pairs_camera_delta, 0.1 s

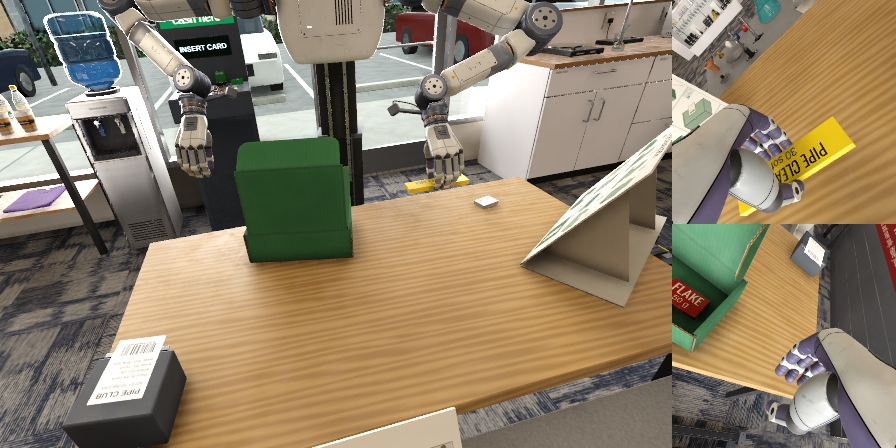R -342 -147 957, 7 80 60, 0 60 -80, 29, tips 15 25 124, 21 69 125, 4 69 126, -12 69 121, -27 71 109. L 254 -110 917, 7 85 52, -15 -51 85, 35, tips 15 -20 124, 21 -71 126, 4 -71 125, -12 -70 121, -27 -68 109. Base. Camera 528, -7 -85 -53

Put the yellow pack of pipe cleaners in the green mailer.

R: position x=+0 y=+0 z=+0 grip=+1 thumb thumb_x=+0 thumb_y=+0 thumb_z=+1 index index_x=+0 index_y=+1 index_z=+0 ring ring_x=+0 ring_y=+1 ring_z=+0 little little_x=+0 little_y=+0 little_z=+0 | L: position x=-56 y=-1 z=+5 rotation rx=+0.6 ry=+7.2 rz=+4.5 grip=-15 thumb thumb_x=+0 thumb_y=-12 thumb_z=-2 index index_x=+0 index_y=+7 index_z=-1 middle middle_x=+0 middle_y=+2 middle_z=-1 ring ring_x=+0 ring_y=+3 ring_z=+0 little little_x=+0 little_y=+0 little_z=+0 | base forward=+0 left=+0 turn_left=+0.0
